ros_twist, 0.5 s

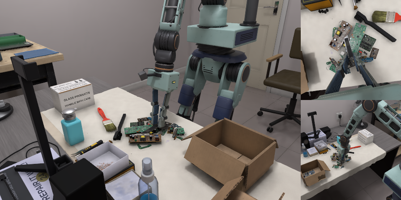R 557 165 36, 19 2 -98, 9 -100 0, 21. Camera 1034 696 451, -58 -69 -42, -76 65 -4

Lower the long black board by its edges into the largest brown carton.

twist: {linear: {x: -0.002, y: 0.013, z: 0.084}, angular: {x: 0.00, y: 0.00, z: -0.01}}
gripper: {position: 0.018}
